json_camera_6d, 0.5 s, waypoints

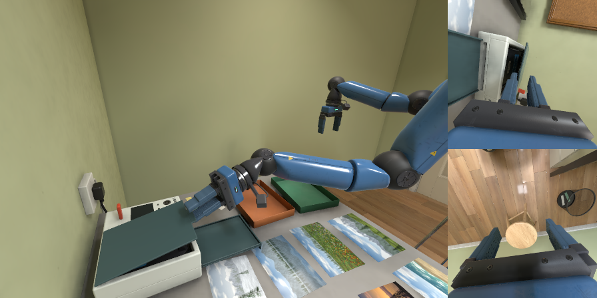R 540 -100 1061, 1 93 36, -92 15 -36, 94. L -70 142 475, -80 48 -36, -27 -83 -49, 24. Camera 1176, -1 -93 -36
{"right": {"position": [0.540, -0.100, 1.061], "rotation": [0.390, 0.323, -0.862, -0.921, 0.150, -0.360], "gripper": 0.094}, "left": {"position": [-0.070, 0.142, 0.475], "rotation": [0.533, 0.295, -0.793, -0.274, -0.827, -0.491], "gripper": 0.024}}

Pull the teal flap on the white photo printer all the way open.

{"right": {"position": [0.540, -0.100, 1.061], "rotation": [0.390, 0.324, -0.862, -0.921, 0.150, -0.360], "gripper": 0.094}, "left": {"position": [-0.124, 0.059, 0.418], "rotation": [0.416, 0.319, -0.852, -0.288, -0.842, -0.456], "gripper": 0.024}}
